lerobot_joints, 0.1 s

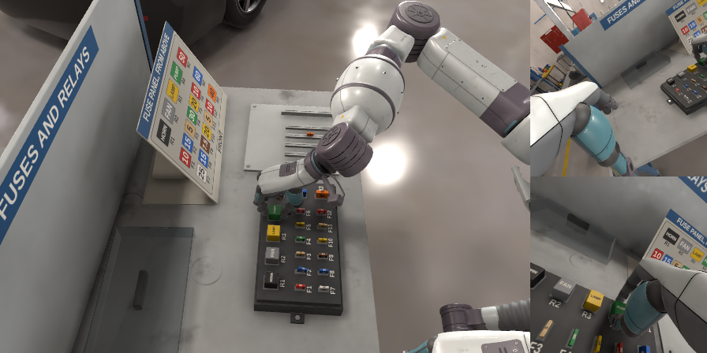R joints 141 53 -99 123 59 -80 83, 726 -172 66, 5 0 -100, 99 -16 5, 10, tips 21 37 152, 23 80 155, 9 55 79. L joints 151 70 -67 136 -84 101 -114, 500 248 288, 0 0 -100, -100 0 0, 119, tips 22 14 152, 30 -130 154, 6 -130 154. Torso joints 279. Camera 740 411 905, 1 -63 -77, -100 -4 1
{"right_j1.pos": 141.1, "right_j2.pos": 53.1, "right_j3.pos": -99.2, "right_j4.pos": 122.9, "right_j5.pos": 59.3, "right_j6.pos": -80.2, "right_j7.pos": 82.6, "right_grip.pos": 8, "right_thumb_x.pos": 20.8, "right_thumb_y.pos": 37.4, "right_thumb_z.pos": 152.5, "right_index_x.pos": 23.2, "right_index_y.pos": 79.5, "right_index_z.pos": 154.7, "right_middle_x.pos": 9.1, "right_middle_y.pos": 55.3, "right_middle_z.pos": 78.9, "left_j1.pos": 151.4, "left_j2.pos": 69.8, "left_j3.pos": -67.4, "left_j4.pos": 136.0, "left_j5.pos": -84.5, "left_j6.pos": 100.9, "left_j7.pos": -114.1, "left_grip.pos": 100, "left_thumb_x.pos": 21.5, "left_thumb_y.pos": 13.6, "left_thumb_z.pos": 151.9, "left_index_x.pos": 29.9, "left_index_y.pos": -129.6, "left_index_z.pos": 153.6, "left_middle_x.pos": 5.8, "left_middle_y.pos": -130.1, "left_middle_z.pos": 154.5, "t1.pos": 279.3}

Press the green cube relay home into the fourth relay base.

{"right_j1.pos": 141.0, "right_j2.pos": 53.1, "right_j3.pos": -99.2, "right_j4.pos": 122.8, "right_j5.pos": 59.6, "right_j6.pos": -80.3, "right_j7.pos": 82.3, "right_grip.pos": 9, "right_thumb_x.pos": 20.8, "right_thumb_y.pos": 36.4, "right_thumb_z.pos": 152.5, "right_index_x.pos": 23.2, "right_index_y.pos": 80.5, "right_index_z.pos": 154.7, "right_middle_x.pos": 9.1, "right_middle_y.pos": 55.4, "right_middle_z.pos": 78.9, "left_j1.pos": 151.4, "left_j2.pos": 69.8, "left_j3.pos": -67.3, "left_j4.pos": 136.0, "left_j5.pos": -84.4, "left_j6.pos": 101.0, "left_j7.pos": -114.1, "left_grip.pos": 100, "left_thumb_x.pos": 21.5, "left_thumb_y.pos": 13.6, "left_thumb_z.pos": 151.9, "left_index_x.pos": 29.9, "left_index_y.pos": -129.6, "left_index_z.pos": 153.6, "left_middle_x.pos": 5.8, "left_middle_y.pos": -130.1, "left_middle_z.pos": 154.5, "t1.pos": 279.0}
